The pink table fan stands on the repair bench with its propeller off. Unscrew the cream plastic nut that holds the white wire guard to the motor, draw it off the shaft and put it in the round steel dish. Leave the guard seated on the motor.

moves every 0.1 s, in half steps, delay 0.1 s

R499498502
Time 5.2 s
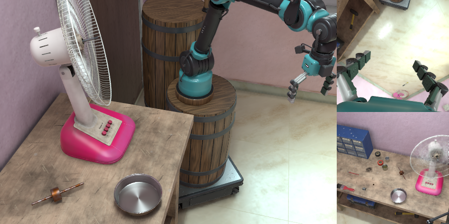C541 R619693490500600500594500533116

R489494505499506502500
R472488510498514507500
R450482515497526511500
R433478520494536516500
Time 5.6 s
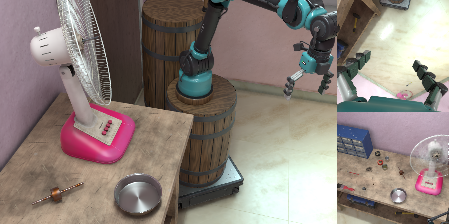C541 R615692491496600499597504526116

R419474524493542519500
R412472526492546521500
R409472525488546522500
R410472527486546523500
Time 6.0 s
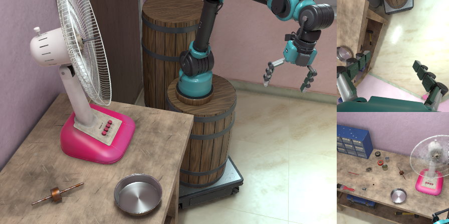C541 R595686497480598497597520488116

R410472527485546521500
R409472525483546522500
R407472525480546523500
R408472527477544521500
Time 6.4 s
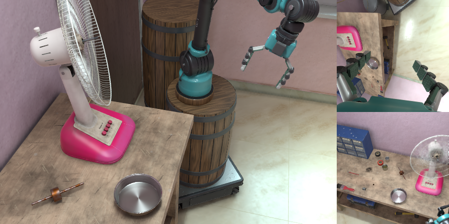C541 R575681502463593495583530453116

R409472525477544521500
R409474525475544522500
R409474523473542521500
R409474523470540519500
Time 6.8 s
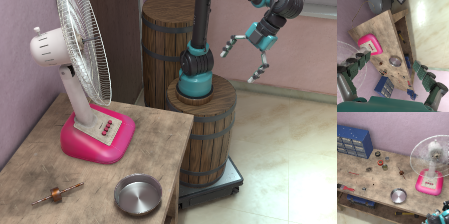C541 R557676507449586493561530427116

R409474523470538519500
R409474523468538520500
R407476524466538520500
R409476523465536521500
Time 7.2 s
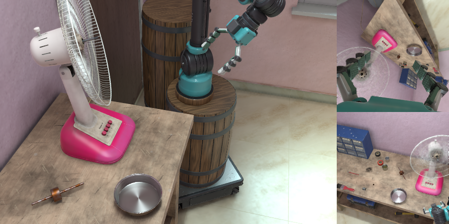C541 R537671512436576491532517407116

R408476521462534520500
R408478519461532518500
R406478520460530518500
R408478519460528518500
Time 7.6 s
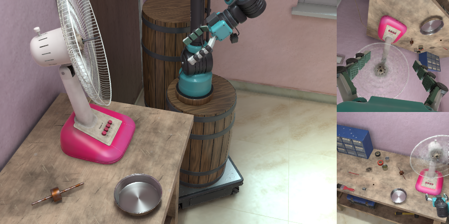C541 R517667517424564490506492401116

R408480519458528519500
R407482517456526519500
R406482515456524519500
R406484515455522518500
